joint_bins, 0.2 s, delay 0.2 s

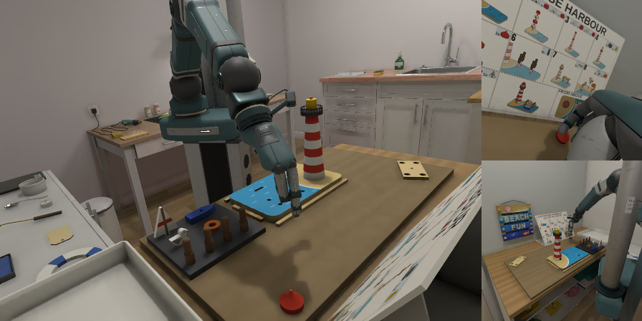R joints -42 45 79 18 15, 563 486 994, -8 13 -99, 86 51 -1, 30, tips 15 16 124, 15 78 125, 6 44 74. Torso joints 670. Base. Camera 1003 603 1239, -86 -39 -34, -37 92 -12

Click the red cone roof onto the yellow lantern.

133 160 79 145 109 78 128 128 128 128 128 128 128 128 128 128 128 128 128
